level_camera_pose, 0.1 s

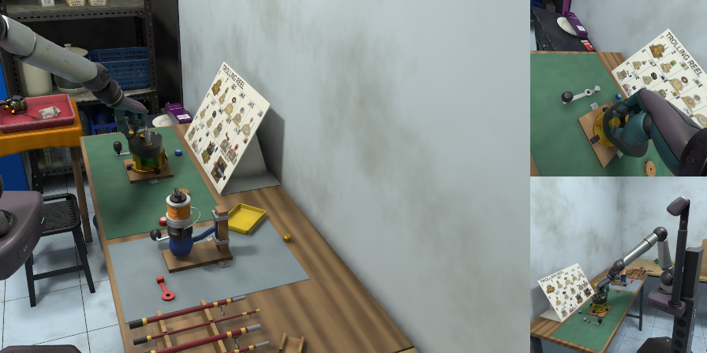R -386 669 1474, 0 100 0, 62 0 78, 5, tips 13 33 124, 19 61 126, 6 45 63, -10 42 56, -22 41 51. Base. Camera 794, 1 48 88, 100 -3 0
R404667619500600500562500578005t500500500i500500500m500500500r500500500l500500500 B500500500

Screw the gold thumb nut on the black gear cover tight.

R404667619500600500566500575000t510521492i500479491l501499501
